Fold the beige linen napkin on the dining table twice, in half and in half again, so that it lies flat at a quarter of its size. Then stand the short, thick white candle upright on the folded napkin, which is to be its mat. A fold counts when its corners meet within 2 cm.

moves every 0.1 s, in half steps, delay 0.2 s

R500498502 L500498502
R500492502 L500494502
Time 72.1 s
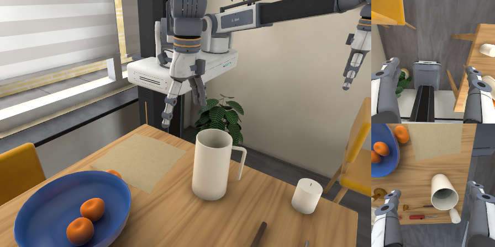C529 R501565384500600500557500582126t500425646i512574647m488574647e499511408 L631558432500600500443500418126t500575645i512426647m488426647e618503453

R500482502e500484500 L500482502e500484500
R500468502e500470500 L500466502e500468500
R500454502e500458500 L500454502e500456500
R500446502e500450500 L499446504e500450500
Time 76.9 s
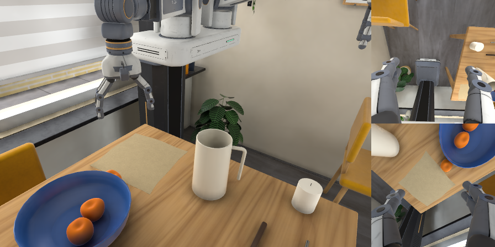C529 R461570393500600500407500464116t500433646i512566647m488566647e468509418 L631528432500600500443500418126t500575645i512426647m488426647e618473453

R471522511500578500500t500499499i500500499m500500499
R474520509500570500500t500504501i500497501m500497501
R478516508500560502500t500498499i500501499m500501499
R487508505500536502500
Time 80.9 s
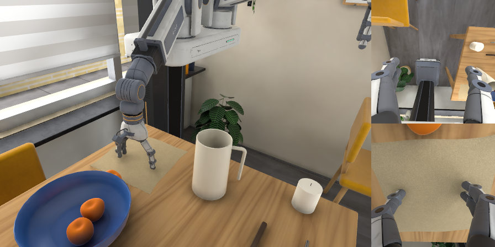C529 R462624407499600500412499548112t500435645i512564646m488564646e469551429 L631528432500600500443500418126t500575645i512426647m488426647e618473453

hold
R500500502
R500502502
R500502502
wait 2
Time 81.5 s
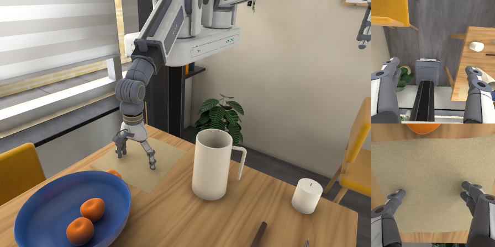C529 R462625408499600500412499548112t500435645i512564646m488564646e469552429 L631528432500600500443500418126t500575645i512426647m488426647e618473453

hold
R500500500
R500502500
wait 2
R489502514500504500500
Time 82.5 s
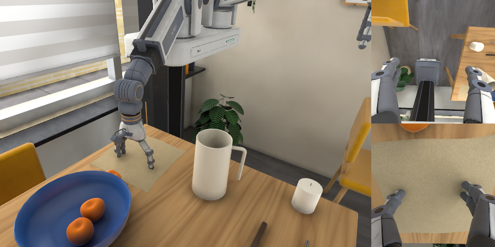C529 R460626410500600500414500550112t500434645i512564646m488564646e467552431 L631528432500600500443500418126t500575645i512426647m488426647e618473453

R467502540500508500500t500501501
R470502537500506500500
R476502530500506500500i500501501m500501501
R486502518
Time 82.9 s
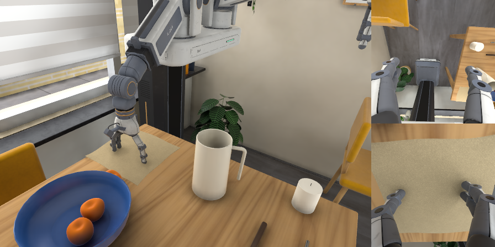C529 R453626418500600500416500555112t500434645i512564646m488564646e462551438 L631528432500600500443500418126t500575645i512426647m488426647e618473453

Rt500502500
Rm500501500
R498504502
Ri500502499
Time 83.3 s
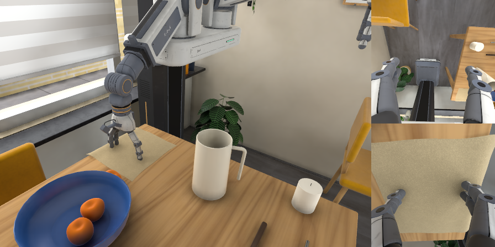C529 R450625422499600500418500557112t500434646i512564647m488564647e460551441 L631528432500600500443500418126t500575645i512426647m488426647e618473453

hold
Rm500501499
Rt500502501i500501500
R496502501500496500500i500499500
R490502500500490500500
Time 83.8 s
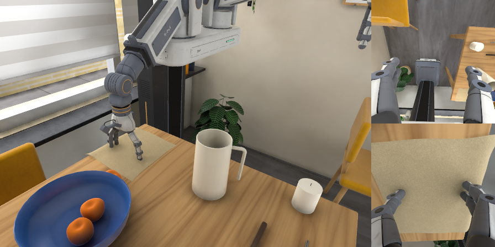C529 R450626422499600500418499557113t500434645i512565646m488564647e460551441 L631528432500600500443500418126t500575645i512426647m488426647e618473453

R488502500500490500500
Ri500499500
Rt500503501
hold
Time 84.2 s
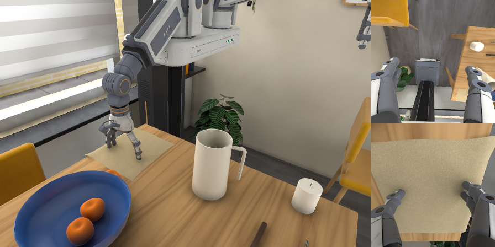C529 R448626421500600500415500553114t500434645i512565646m488564646e459551441 L631528432500600500443500418126t500575645i512426647m488426647e618473453

Rt500504501
Rm500500501
hold
R497496504t500504501
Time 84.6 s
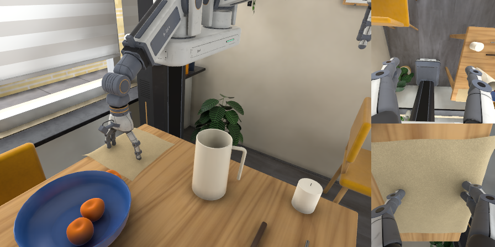C529 R448626421500600500415500553114t500434645i512565646m488564646e459551441 L631528432500600500443500418126t500575645i512426647m488426647e618473453

R491478506503500496500
R479466514508500489500t500501500i500501500m500501499
R462474529515502478500t500497499
R447490540518502471500t500495499i500502500m500502499
R442498544519504467500i500502500m500502500
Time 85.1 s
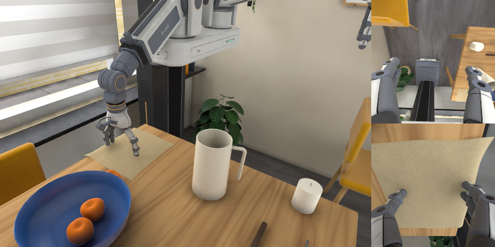C529 R446622423503600503415501553110t500437646i512564646m488565647e456549441 L631528432500600500443500418126t500575645i512426647m488426647e618473453

R447506540519502467500t500497500
R459520531515500466500
R474534519507498465500t500501500i500499500m500499500
R486540507499496465500
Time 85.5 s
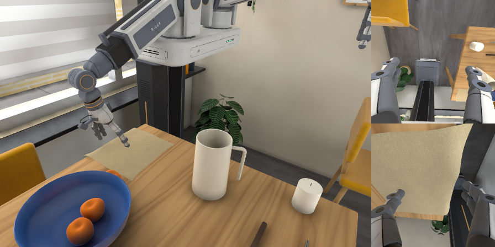C529 R435621432526595515418513556117t500432645i512567646m488567646e435552439 L631528432500600500443500418126t500575645i512426647m488426647e618473453

R496536501492496468500t500503500i500498500
R504524499491498476500t500511502i500492502m500493502
R507512497491500486500t500504500i500495500m500495500
R509504496494500491500t500502500
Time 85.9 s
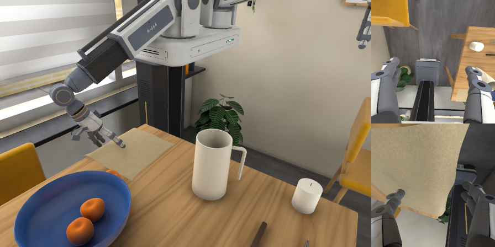C529 R432629434549586517423534554115t500434645i512565646m488566646e419564439 L631528432500600500443500418126t500575645i512426647m488426647e618473453

R507500495495500493500t500499499i500497499m500497499
R507498497495500495500t500501500m500497500
R506496499t500502500i500495500m500495500
R504494499498500498500t500504500
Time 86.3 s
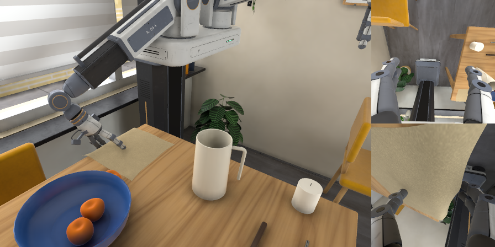C529 R434631433556582513426542552104t500439646i512560647m488560647e416568439 L631528432500600500443500418126t500575645i512426647m488426647e618473453

R502492498i500495500m500495500
R500488500t500503500m500496500
R500486502500502502500t500503500i500495500m500495500
R497486504499502504500t500503500m500496500
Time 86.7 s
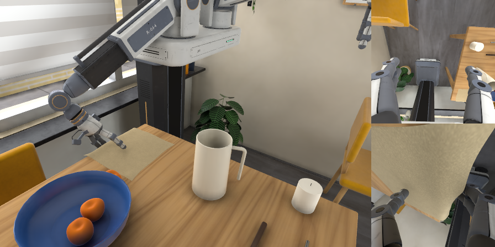C529 R435630432558581511427545551096t500442646i512555646m488555647e416568439 L631528432500600500443500418126t500575645i512426647m488426647e618473453

R497486504t500509500i500494500m500495500
R497484504501500504500t500504500m500496500
R497484504t500509500i500495500m500495500
R497484504501500504500t500501500i500496500m500495500
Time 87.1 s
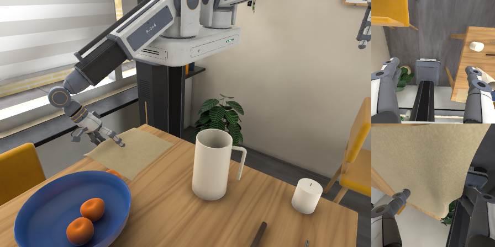C529 R434628432556582511426544551087t500446646i512550646m488550647e417565440 L631528432500600500443500418126t500575645i512426647m488426647e618473453

R497486504t500507499i500495500m500495500
R499486504499502504500t500501499i500496500m500495500
R499488504499502504500t500508500i500495500m500495500
R499490504499502504500t500502500i500496500m500495500
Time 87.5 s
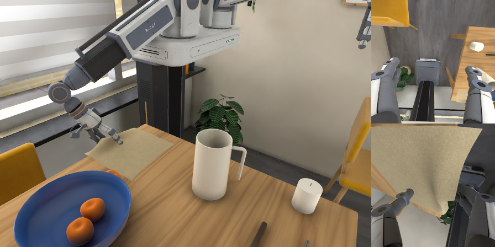C529 R434625433554583511425542552077t500452646i512545646m488546647e418562441 L631528432500600500443500418126t500575645i512426647m488426647e618473453

R498492502499502506500t500505500i500495500m500495500
R500492502499502506500t500505500i500495500m500495500
R500492502497502505500i500495500m500495500
R499492504t500505500i500495500m500496500
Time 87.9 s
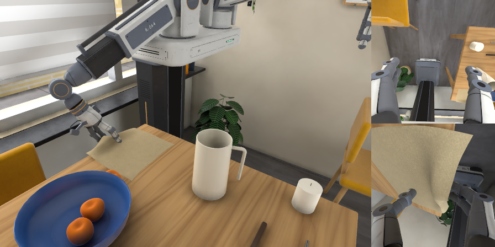C529 R433623433551585510425539553065t500457645i512540646m488540647e419559442 L631528432500600500443500418126t500575645i512426647m488426647e618473453

R499492504499502504500t500505500i500495500m500495500
R500492502499502506500t500505500i500495500m500495500
R500492502496502507500t500505500i500495500m500495500
R500492502497502505500t500505500i500496500m500495500
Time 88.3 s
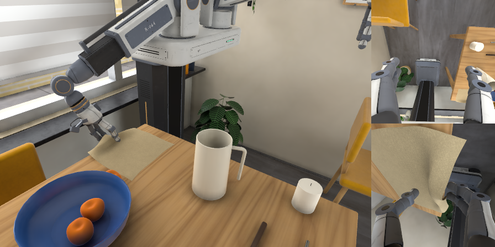C529 R433622434549587508424537553054t500463645i512534646m488535647e421557443 L631528432500600500443500418126t500575645i512426647m488426647e618473453

R499494504499502506500t500505500i500495500m500495500
R500496502499502506500t500505500i500495500m500495500
R502496502496502507500t500505500i500495500m500495500
R501496504496502507500t500505500i500495500m500496500
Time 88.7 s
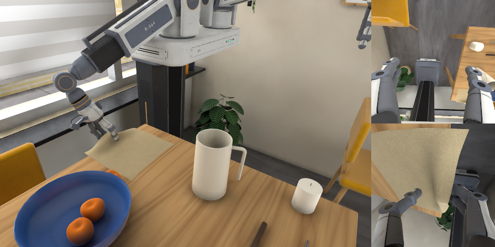C529 R433621434545589506423535554044t500468645i512530646m488530647e423555445 L631528432500600500443500418126t500575645i512426647m488426647e618473453

R499496504496502507500t500506499i500496499m500495499
R499496504496502507500t500501500i500499500m500498500
R499498504496502509500t500505500i500496500m500495500
R499498504498502510500
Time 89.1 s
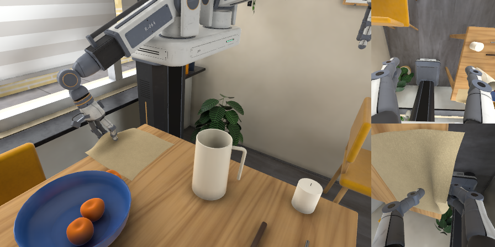C529 R433621434541591504422532554033t500474645i512524646m488524647e426553447 L631528432500600500443500418126t500575645i512426647m488426647e618473453

R499498504498502510500i500496500m500495500
R500498502496502507500t500505500i500496500m500495500
R500498502497502505500i500496500m500496500
Ri500496500
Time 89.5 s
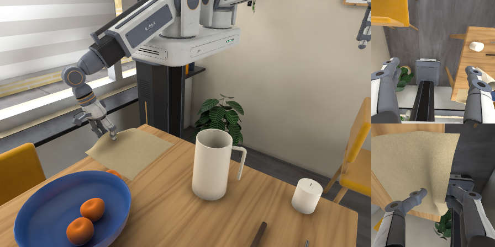C529 R432621435534594501421528555023t500480645i512520646m488519647e429552449 L631528432500600500443500418126t500575645i512426647m488426647e618473453

R500498502500500502500t500508497i500494498m500494498
Rt500501500i500499500m500499500
Rt500504499i500497499m500497499
Rt500506498i500495499m500495498
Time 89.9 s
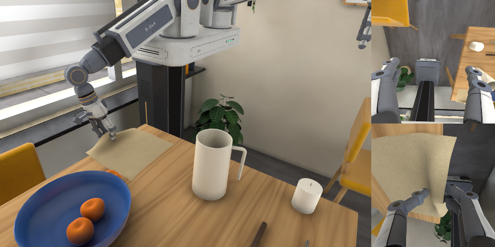C529 R432621435531595500421526555015t500483645i512516646m488516646e430551450 L631528432500600500443500418126t500575645i512426647m488426647e618473453

Rt500498501i500501501m500502501
Rm500503501
hold
hold
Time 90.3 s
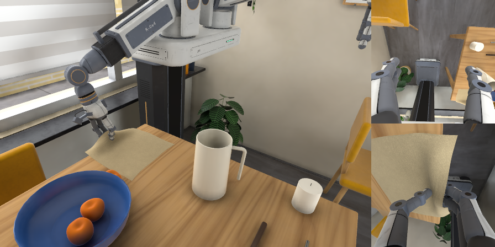C529 R432621435531595500421526555005t500489643i512512645m488511645e430551450 L631528432500600500443500418126t500575645i512426647m488426647e618473453

hold
hold
hold
hold
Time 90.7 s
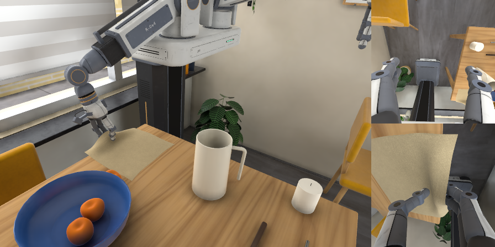C529 R432621435531595500421526555013t500485645i512515646m488515646e430551450 L631528432500600500443500418126t500575645i512426647m488426647e618473453

hold
hold
hold
hold
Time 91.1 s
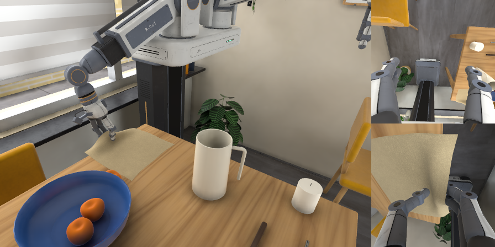C529 R432621435531595500421526555013t500484645i512515646m488515646e430551450 L631528432500600500443500418126t500575645i512426647m488426647e618473453

Rt500504500i500496500m500497500
Rt500505500i500495500m500496500
Rm500496500
Rt500505500i500495500m500496500
Rt500505500i500495500m500496500
Ri500495500m500496500
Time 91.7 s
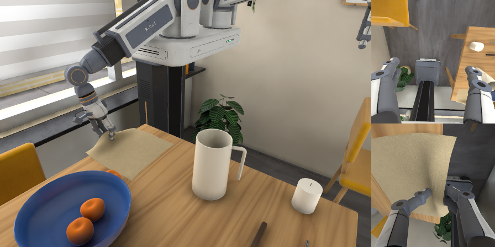C529 R432621435531595500421526555005t500489645i512511647m488511646e430551450 L631528432500600500443500418126t500575645i512426647m488426647e618473453

Rt500505500i500495500m500495500
Rt500506500i500494500m500495500
Rt500502499i500493499m500494499
Ri500492498m500492499
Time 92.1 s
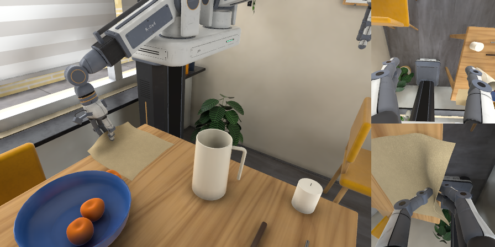C529 R432621435531595500421526555000t500491647i512508648m488509647e430551450 L631528432500600500443500418126t500575645i512426647m488426647e618473453

Ri500496498
Rt500506498i500495498m500497499
Rt500510496i500493497m500496497
Rm500496497
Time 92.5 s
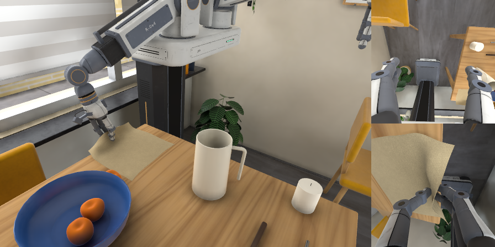C529 R432621435531595500421526555000t500489647i512506648m488506648e430551450 L631528432500600500443500418126t500575645i512426647m488426647e618473453

R502496500502500502500
R507486497508502512500
R513474495516504524500
R518466489521504529500
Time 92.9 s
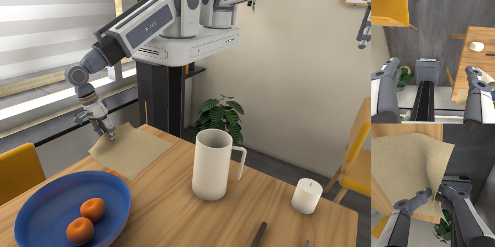C529 R432621434530596501420524556000t500490647i512506648m488508648e431551449 L631528432500600500443500418126t500575645i512426647m488426647e618473453

R521464486521504529500
R526466483518504524500
R533468480513502519500
R535474476509500514500
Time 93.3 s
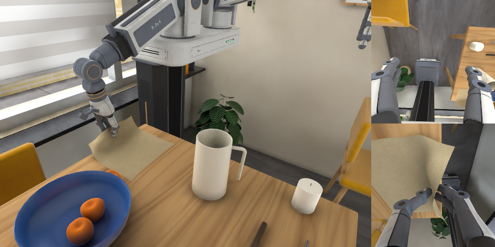C529 R435615432512598513420503559000t500490647i512506648m488508648e442544443 L631528432500600500443500418126t500575645i512426647m488426647e618473453

R537478477508500510500
R538484475506500509500
R540488473507500507500
R542494474507498507500
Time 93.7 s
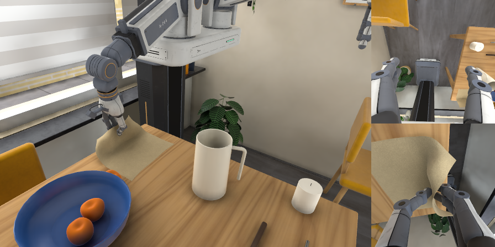C529 R443609427500598521421487560000t500490647i512506648m488508648e453540436 L631528432500600500443500418126t500575645i512426647m488426647e618473453

R540498473506496509500
R540504473508496512500
R540508473511498515500
R540512473513498517500
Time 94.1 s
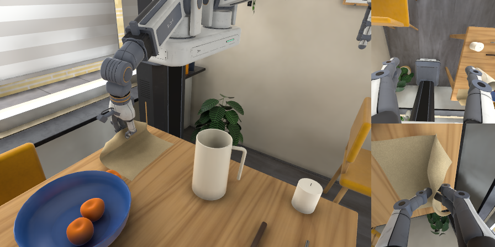C529 R451608422494597526421480558000t500490647i512506648m488508648e463540429 L631528432500600500443500418126t500575645i512426647m488426647e618473453

R540516473513498517500
R538522475511498516500
R535524478509500514500
R533528480508500512500
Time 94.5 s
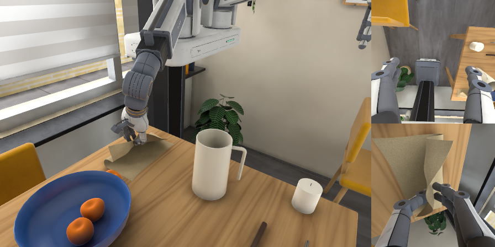C529 R460612415480592535424463553000t500490647i512506648m488508648e475545418 L631528432500600500443500418126t500575645i512426647m488426647e618473453

R531530480506500509500
R526530483
R521526488502500502500
R511514494
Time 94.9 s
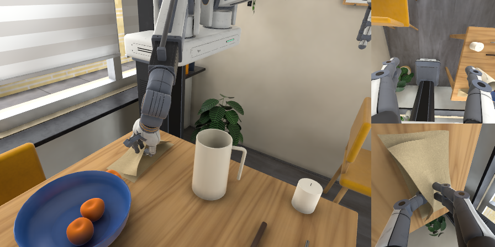C529 R467618410473587540427454551000t500490647i512506648m488508648e484553410 L631528432500600500443500418126t500575645i512426647m488426647e618473453

hold
R500498502500500500500
hold
hold
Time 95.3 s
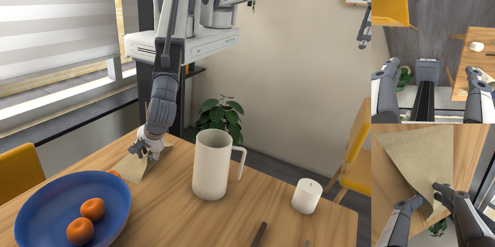C529 R469621409472587541428453551000t500490647i512507648m488507648e487557407 L631528432500600500443500418126t500575645i512426647m488426647e618473453

R502494500
R504490499t500507497i500495497m500496498
R507488497t500497498i500505498m500505499
R507484495499500496500t500500498i500502498m500501499
R509476494494500491500t500491499i500511499m500510499
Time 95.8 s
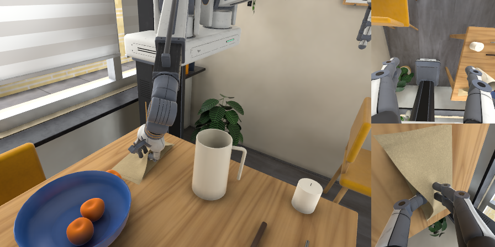C529 R469620409472587541428453550000t500490647i512507648m488508647e487556407 L631528432500600500443500418126t500575645i512426647m488426647e618473453

R512464492489500485500t500496500i500505500m500504500
R506448499484500478500t500489500i500512500m500511500
R495436505481496472500t500496500i500504500m500504500
R489436512482476466500t500489500i500511500m500511500
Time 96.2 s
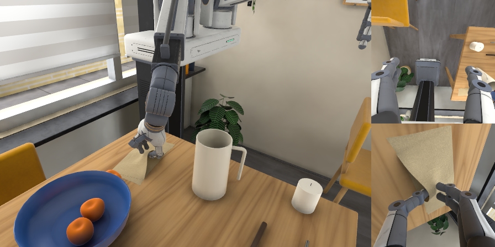C529 R471616407477590537425460552012t500485645i512514646m488514646e487551408 L631528432500600500443500418126t500575645i512426647m488426647e618473453

R487442514487454465500t500484500i500517500m500517500
R491460513492438470500t500477500i500524500m500524500
R494476509495428475500t500474500i500527500m500527500
R496484507498424479500t500478500i500522500m500523500
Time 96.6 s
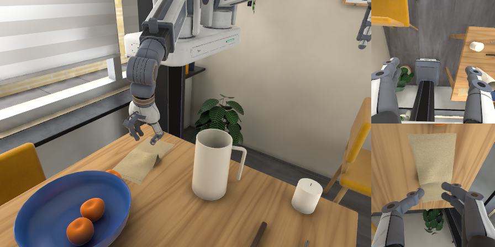C529 R470604408494597524410485541033t500474645i512524646m488524647e478537418 L631528432500600500443500418126t500575645i512426647m488426647e618473453

R496484509498424479500i500514500
R496484509498424479500
R496484509498422481500
R496484509498422481500
